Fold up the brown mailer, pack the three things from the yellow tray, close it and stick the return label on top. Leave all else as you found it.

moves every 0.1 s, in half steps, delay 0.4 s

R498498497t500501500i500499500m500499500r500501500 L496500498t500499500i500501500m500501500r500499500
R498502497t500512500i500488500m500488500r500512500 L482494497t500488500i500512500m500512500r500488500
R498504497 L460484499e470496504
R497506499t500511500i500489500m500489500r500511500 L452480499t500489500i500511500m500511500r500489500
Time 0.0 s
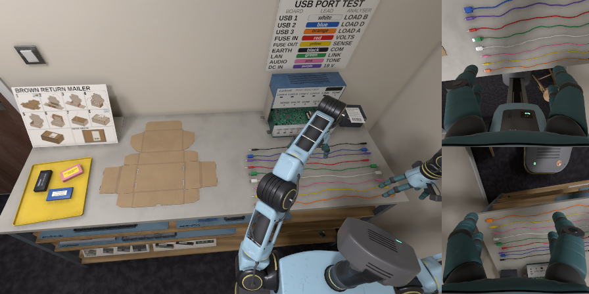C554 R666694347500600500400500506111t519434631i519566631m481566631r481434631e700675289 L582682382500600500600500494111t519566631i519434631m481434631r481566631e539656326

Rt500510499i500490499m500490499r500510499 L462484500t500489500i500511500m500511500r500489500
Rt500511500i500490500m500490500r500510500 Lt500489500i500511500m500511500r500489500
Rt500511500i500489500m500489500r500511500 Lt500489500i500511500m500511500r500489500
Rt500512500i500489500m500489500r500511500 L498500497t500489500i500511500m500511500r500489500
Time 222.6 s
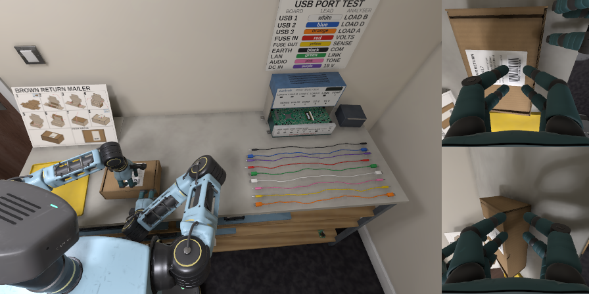C554 R428731357495562579504579438039t518472631i519527631m481527631r481473631e493661345 L405721373499599512506512401035t519527631i519475631m481475631r481525632e340672328

R603450606467500499500 L325462495514500503500
R596462598472500501500 L343466496513500502500
R581470582479500501500 L369472496508500502500
R558478560486500499500 L406482497506500501500
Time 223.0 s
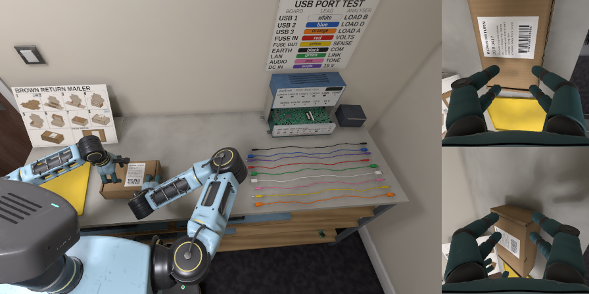C554 R439718367497576564505565424049t518467631i519533631m481533631r481467631e513646339 L385714375499598518506518402049t519533631i519468631m481467631r481533631e321668319

L444488497
R516494514
hold
hold
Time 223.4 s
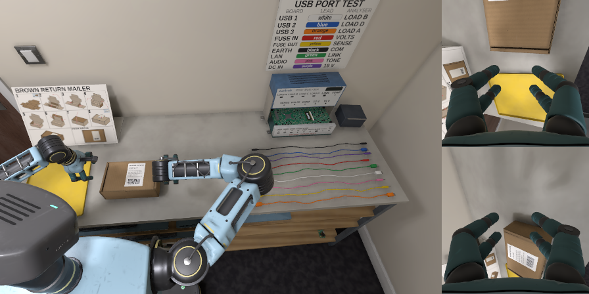C554 R453712382496585552505552415049t518467631i519533631m481533631r481467631e525642330 L361708375499597525506525403049t519533631i519467631m481467631r481533631e308664305

hold
hold
hold
hold
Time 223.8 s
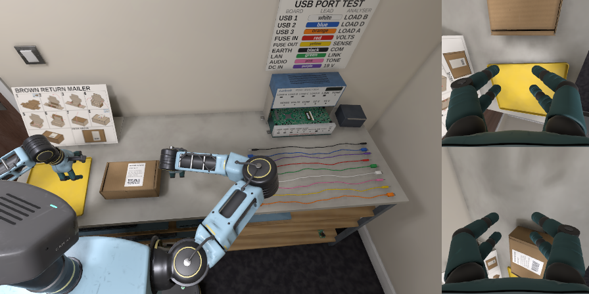C554 R456711385497587550506550413049t518467631i519533631m481533631r481467631e526642330 L356707375499597526506526404049t519533631i519467631m481467631r481533631e307664303

R500500496
hold
hold
hold
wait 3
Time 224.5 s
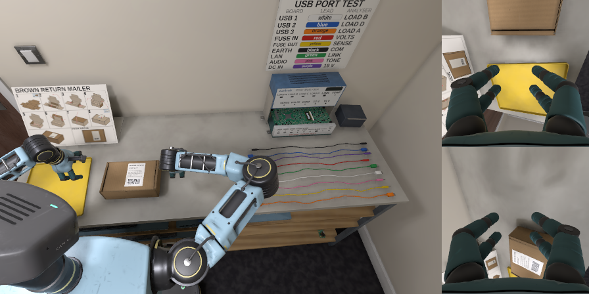C554 R456711385497587550506550414049t518467631i519533631m481533631r481467631e526642330 L356707375499597526506526404049t519533631i519467631m481467631r481533631e307664304

hold
hold
hold
hold
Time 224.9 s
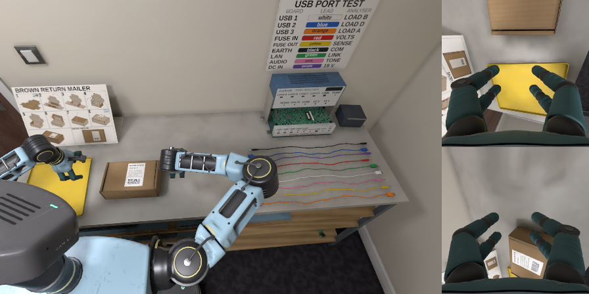C554 R456711385497587550506550414049t518467631i519533631m481533631r481467631e526642330 L356707375499597526506526404049t519533631i519467631m481467631r481533631e307664304

hold
hold
hold
hold
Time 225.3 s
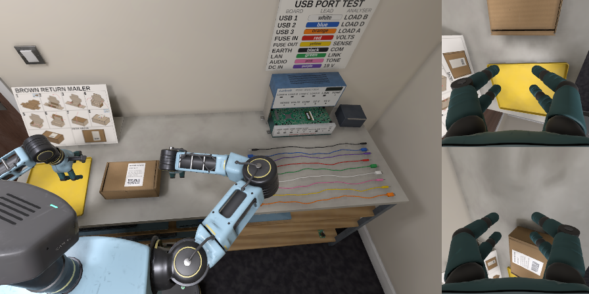C554 R456711385497587550506550414049t518467631i519533631m481533631r481467631e526642330 L356707375499597526506526404049t519533631i519467631m481467631r481533631e307664304

done
